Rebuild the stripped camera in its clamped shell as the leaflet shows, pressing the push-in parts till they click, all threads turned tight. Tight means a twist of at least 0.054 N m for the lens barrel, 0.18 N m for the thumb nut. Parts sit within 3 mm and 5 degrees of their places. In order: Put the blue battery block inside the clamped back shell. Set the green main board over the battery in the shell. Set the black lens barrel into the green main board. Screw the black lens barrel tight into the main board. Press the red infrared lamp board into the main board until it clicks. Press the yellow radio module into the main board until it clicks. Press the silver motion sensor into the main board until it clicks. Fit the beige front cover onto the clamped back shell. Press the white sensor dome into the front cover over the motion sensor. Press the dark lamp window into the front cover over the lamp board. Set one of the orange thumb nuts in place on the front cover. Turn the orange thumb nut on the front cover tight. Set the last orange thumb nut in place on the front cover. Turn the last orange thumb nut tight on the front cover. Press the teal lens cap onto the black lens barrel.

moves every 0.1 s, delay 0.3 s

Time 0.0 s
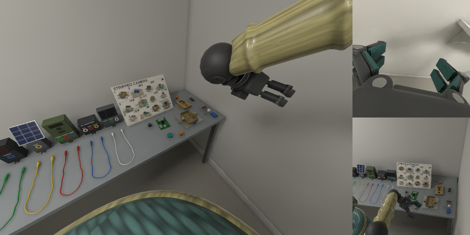C541 R574549338586546524535483408112e596464247 E535542

hold
B500500503
B500500512
B500500523
R498500501 B500500534
B500500544
R499500501 B500500554
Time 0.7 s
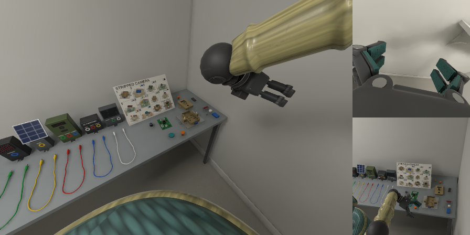C541 R574549338585546524535483408112e597464246 E535542

B500500562
R499500501 B500500568
B500500573
B500500575
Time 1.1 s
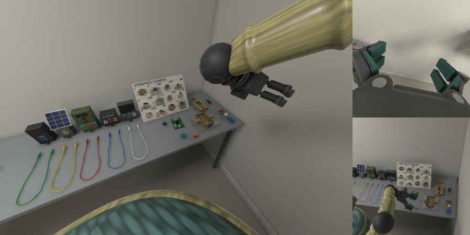C541 R574549338585546524535483408112e597464245 E535542

B500500577
B500500576
B500500575
B500500571
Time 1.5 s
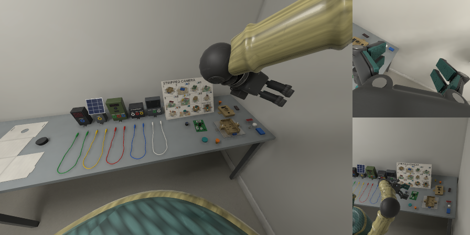C541 R574549338586546524535483408112e597464244 E535542

B500500564
B500500558
B500500549
B500500538
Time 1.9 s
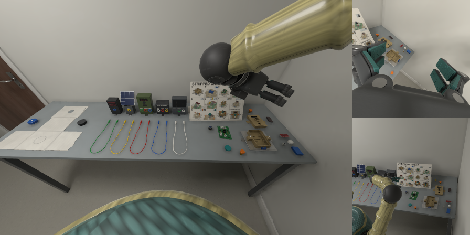C541 R574549338586546524535483408112e597464244 E535542

B500500528
R501499499 B500500518
R502500498
R501500499
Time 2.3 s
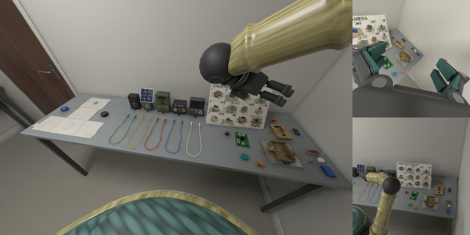C541 R574549338586546524535483408112e596464246 E535542

hold
hold
hold
E491500
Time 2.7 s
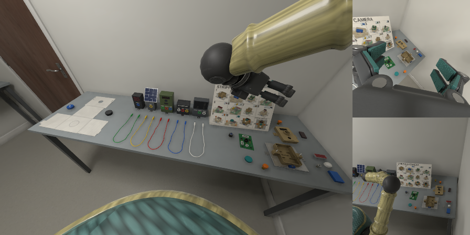C541 R574549338586546524535483408112e596464247 E535542

E467500
E434500
E402501
E380501
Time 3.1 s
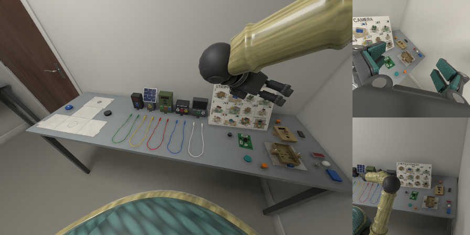C541 R572549339585546526537483409112e596464249 E533542

E373501
E382500
E406500
E441500
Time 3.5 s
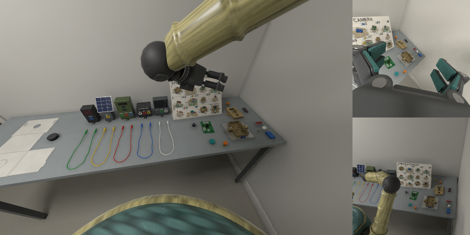C541 R521549359567546558571483431112e580464286 E509542

hold
hold
hold
hold
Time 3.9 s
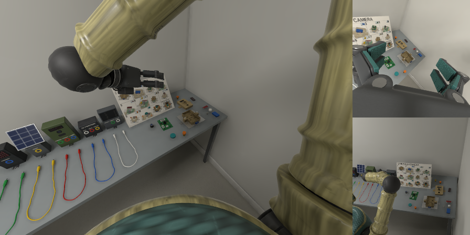C541 R471549358540546579591483463112e553464313 E487542

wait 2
R505504504500499500460
R512509510499497501460
R521516518498495502460
R529522524497493503460
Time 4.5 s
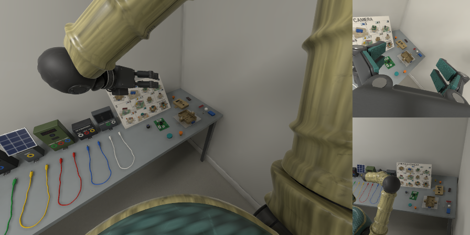C541 R468549357539546580592483465112e551464314 E486542

R533526527496492503480
R533526528496491502500
R533526528496491502500
R534526527496491502500
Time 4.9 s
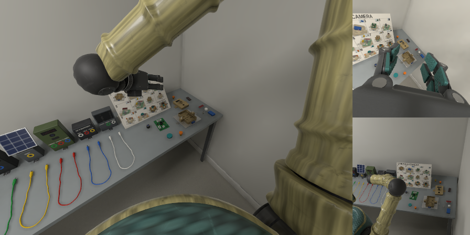C541 R475554363533548581594484471064e563468319 E486542

R534527528496491502500
R534527528496491502500e558535511
R534526528496491502500
R534526528496491502500
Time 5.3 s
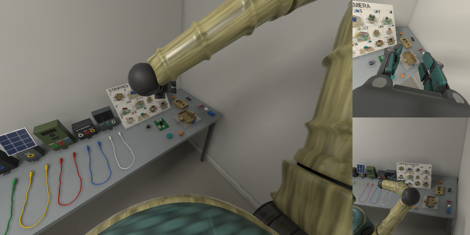C541 R492567377519555581598486486051e587478327 E486542

R534526527496491502500
R533526528496492502500
R533526528496492501500
R534526528496491501500
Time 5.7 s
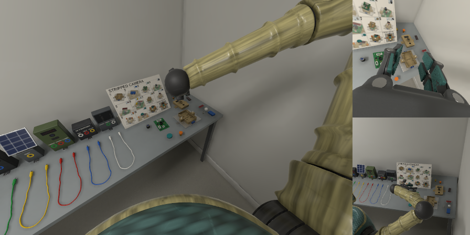C541 R507579390506561579599489501051e612494330 E486542

R534526528496491501500
R534526528496491501500
R534526528496491500500
R533526528495491500500
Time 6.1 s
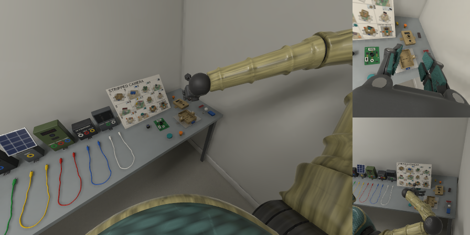C541 R522591403494566575599491515051e633511327 E486542

R533525528495491500500
R533525528496491500500
R534526528496491500500
R534526527496491500500e511517495
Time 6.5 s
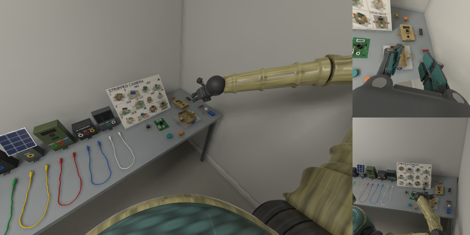C541 R537603415484571569596494529051e647526321 E486542

R533526527496491500500e507515499
R533526528495491499500e503512503
R533526528495491499500
R533526527496491499500
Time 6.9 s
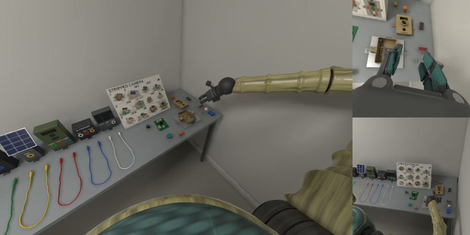C541 R551614426476575562591496541051e653534318 E486542

R530528524497492499500
R524529519498494499500
R513526511499496499500
R503521503
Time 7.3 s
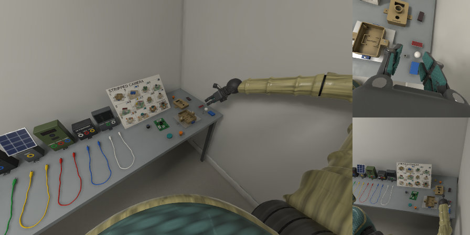C541 R566626439468579552585499553051e654540320 E486542

R499513499
R499507499
hold
R498500500
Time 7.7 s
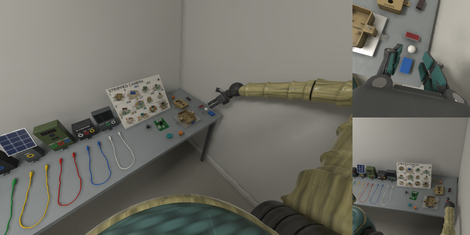C541 R574638446464581547580501560051e653546324 E486542

hold
hold
hold
R501499499
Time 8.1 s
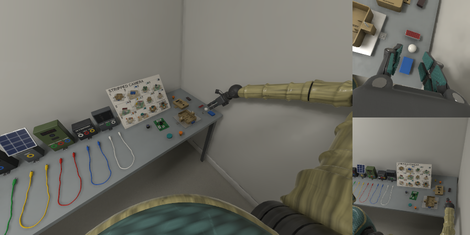C541 R574641446465581547580500560051e653547325 E486542

hold
hold
hold
hold
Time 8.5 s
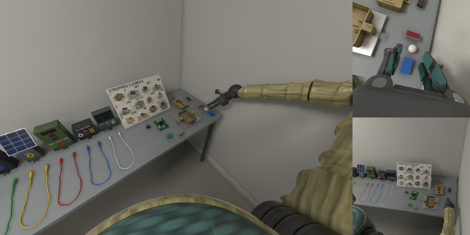C541 R574641446465581547580500560051e653546325 E486542

hold
R498499499
hold
R498499500
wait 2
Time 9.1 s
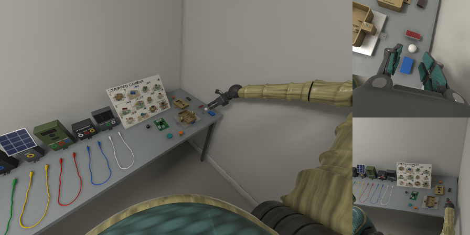C541 R574641446465581547580500560051e653546325 E486542

R500508499500502500500
R501517498500503500500
R501525497500504500500
R501528497500504500500
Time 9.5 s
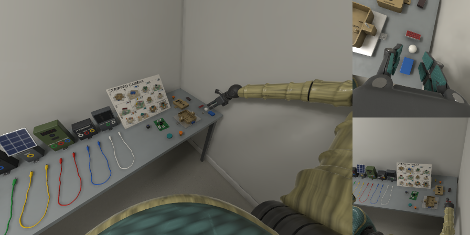C541 R574641446465581547580500560051e653546325 E486542

R500522498
R500513499
R500505499
hold
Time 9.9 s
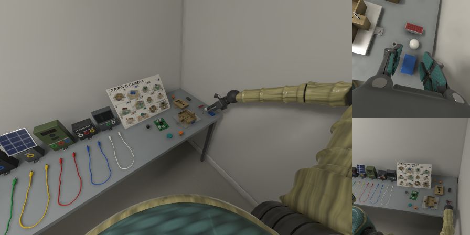C541 R574649445467581549583500556051e651547328 E486542

R499499500
hold
R499500500500500500472
hold
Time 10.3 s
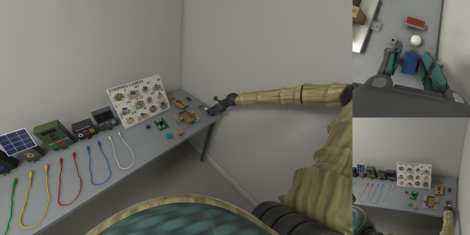C541 R575655445467581549583500555051e650547329 E486542

hold
hold
R500497499
R500491500
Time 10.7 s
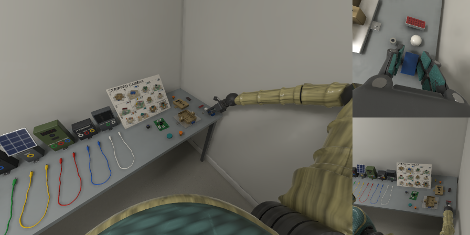C541 R574655445467581549583500555035e650547329 E486542

R499481500
R497467499500502499500
R495457498500504499500
R487465496500509500500
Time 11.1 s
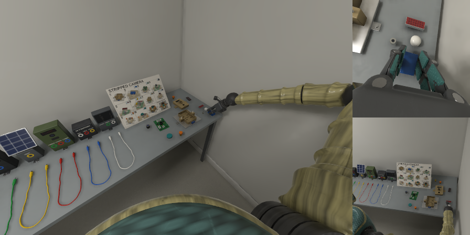C541 R575653445467581549583500555034e650547328 E486542

R481481495500515500500
R478492495500518500500
R477495495500518500500
R477497494500519500500
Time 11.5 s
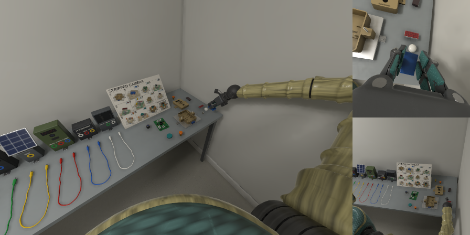C541 R573640444470581551586500551034e650540325 E486542

R477497494500519500500
R477498494500519500500
R478498494500519500500
R476497494500518500500
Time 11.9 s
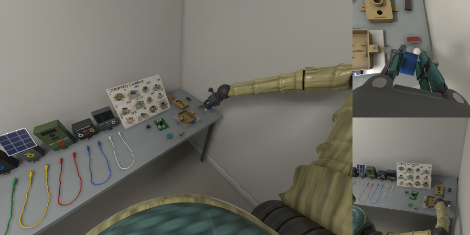C541 R562636442487581557597500523034e642532331 E486542

R477497494499518500500
R477497494500519500500
R477498493500519500500
R478498493500518500500
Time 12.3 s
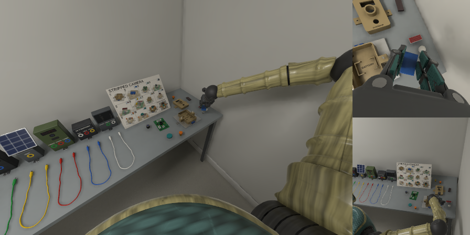C541 R553635439503581559600500495034e631528339 E486542

R479497494500518500500
R478498493500519500500
R477497493500519500500
R478498493499518500500
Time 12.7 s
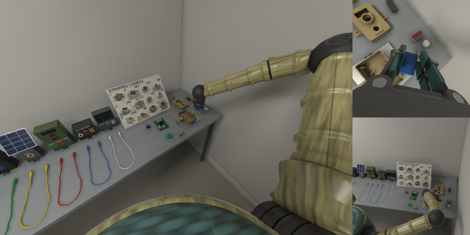C541 R544634437518581556595500470034e617524348 E486542

R478497494499518500500
R478498494500518500500
R478499494500518500500
R482503495500515500500
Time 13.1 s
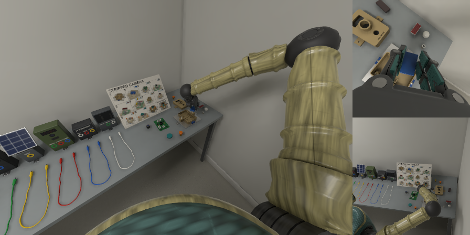C541 R534634434533581549583500444034e602522356 E486542

R487509496500510500500
R493513498500505500500
R497513499
R499511499
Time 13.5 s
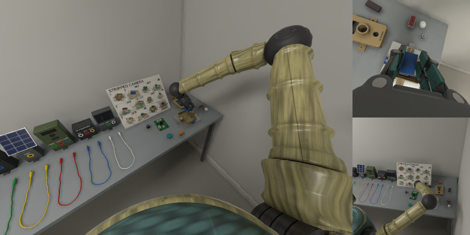C541 R524634431546581537563500422034e587522361 E486542

R500508500
R500504500
R500501500
hold
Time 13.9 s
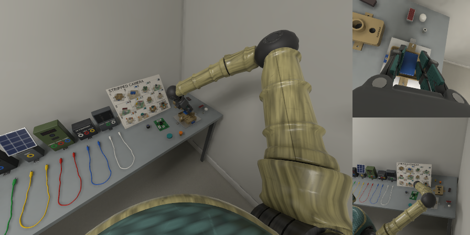C541 R522639431547581535559500419034e583525364 E486542

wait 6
R500504500
R501508500
R501510499500501500500
R501510499
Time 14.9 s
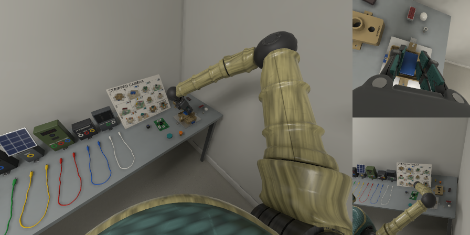C541 R522640431547581535559500420034e583525364 E486542

R500509500
R500508500
R500508499
R500508499
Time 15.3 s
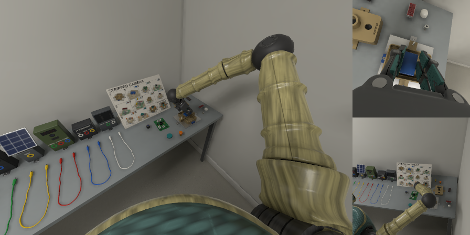C541 R523645431547581534559500419034e582528365 E486542

R499508500
R499509500
R500510500
R500507500
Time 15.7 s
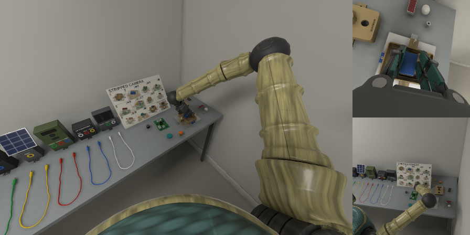C541 R523648431547581534559500419034e582530366 E486542

R500504499
hold
R500502500
hold
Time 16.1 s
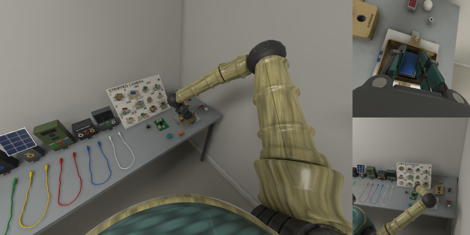C541 R523652431547581534559500419034e581532367 E486542

R500502500500500500510
R500502500500500500507
hold
hold
R500498499
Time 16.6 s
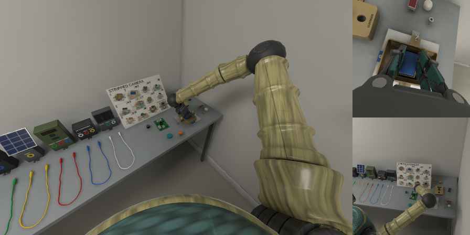C541 R523652431547581535559500419034e581532368 E486542

R500491499
R500482500
R499467500
R497456499500499499506
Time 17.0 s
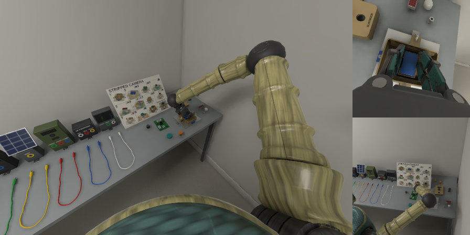C541 R523653431547581535559500419042e581532367 E486542

R487458496500494499500
R474469493500489500500
R464485491500485500500
R459498490500483500500
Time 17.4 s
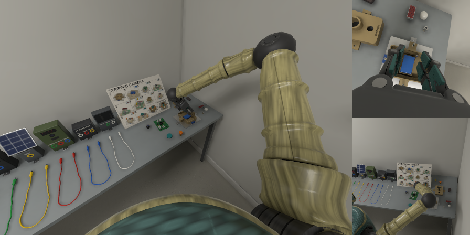C541 R523642431547581535559500419042e583525364 E486542

R458505488500482500500
R458505488500481500500e484502504
R458504489500482500500e485503504
R458505489500482500500
